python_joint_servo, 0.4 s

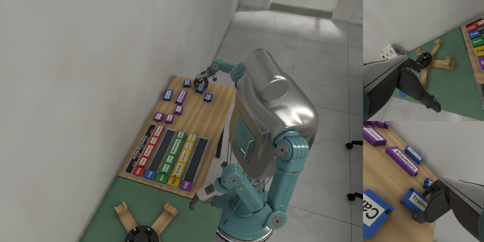R joints -44 28 58 82 74 -44 -32, 95 -683 24, 0 0 -100, 83 -55 0, 34, tips 15 13 124, 15 81 125, 7 43 74. L joints 20 27 -10 140 22 -110 29, 402 237 227, 0 0 -100, -100 0 0, 96, tips 15 12 123, 21 -106 124, 4 -106 125. Torso joints 374. Base. Camera 655 804 1450, -18 -64 -75, -96 29 -2
right.servo_j([-0.770, 0.487, 1.015, 1.438, 1.291, -0.777, -0.550])
right.gripper.move(0.034)
right.move_thumb(0.015, 0.013, 0.124)
right.move_index(0.015, 0.081, 0.125)
right.move_middle(0.007, 0.043, 0.074)
left.servo_j([0.343, 0.470, -0.180, 2.439, 0.379, -1.925, 0.498])
left.gripper.move(0.096)
left.move_thumb(0.015, 0.012, 0.123)
left.move_index(0.021, -0.106, 0.124)
left.move_middle(0.004, -0.106, 0.125)
torso.move(0.374)
base.move(0.000, 0.000, 0.000)

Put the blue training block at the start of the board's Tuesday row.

right.servo_j([-0.755, 0.487, 1.004, 1.415, 1.294, -0.766, -0.570])
right.move_thumb(0.015, 0.012, 0.124)
right.move_middle(0.007, 0.043, 0.073)
